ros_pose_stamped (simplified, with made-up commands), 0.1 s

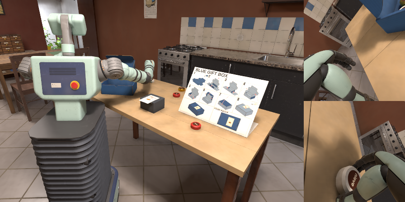R 701 -464 16, 4 -17 -98, 100 1 3, 60, tips 13 3 105, 17 75 105, 4 76 106. L 528 104 123, 9 6 -99, -79 61 -4, 75, tips 13 4 104, 18 -83 105, 3 -83 105. Base. Camera -957 -437 545, 91 -2 -41, -2 -100 1
right_pose: {position: {x: 0.7009, y: -0.4637, z: 0.0162}, orientation: {x: 0.701, y: 0.708, z: -0.049, w: 0.074}}
right_gripper: {position: 0.0597}
right_thumb: {thumb_x: 0.0130, thumb_y: 0.0031, thumb_z: 0.1046}
right_index: {index_x: 0.0173, index_y: 0.0748, index_z: 0.1054}
right_middle: {middle_x: 0.0038, middle_y: 0.0760, middle_z: 0.1057}
left_pose: {position: {x: 0.5283, y: 0.1039, z: 0.1226}, orientation: {x: -0.441, y: 0.896, z: 0.006, w: 0.055}}
left_gripper: {position: 0.0749}
left_thumb: {thumb_x: 0.0129, thumb_y: 0.0043, thumb_z: 0.1045}
left_index: {index_x: 0.0180, index_y: -0.0829, index_z: 0.1049}
left_middle: {middle_x: 0.0029, middle_y: -0.0834, middle_z: 0.1055}
base: {forward: 0.0000, left: 0.0000, turn_left: 0.000}

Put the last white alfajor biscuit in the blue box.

right_pose: {position: {x: 0.7008, y: -0.4633, z: 0.0165}, orientation: {x: 0.701, y: 0.708, z: -0.049, w: 0.074}}
right_gripper: {position: 0.0520}
right_thumb: {thumb_x: 0.0130, thumb_y: 0.0071, thumb_z: 0.1046}
right_index: {index_x: 0.0173, index_y: 0.0703, index_z: 0.1054}
right_middle: {middle_x: 0.0038, middle_y: 0.0710, middle_z: 0.1057}
left_pose: {position: {x: 0.5282, y: 0.1039, z: 0.1227}, orientation: {x: -0.441, y: 0.896, z: 0.006, w: 0.055}}
left_gripper: {position: 0.0753}
left_thumb: {thumb_x: 0.0128, thumb_y: 0.0052, thumb_z: 0.1045}
left_index: {index_x: 0.0180, index_y: -0.0831, index_z: 0.1049}
left_middle: {middle_x: 0.0029, middle_y: -0.0835, middle_z: 0.1055}
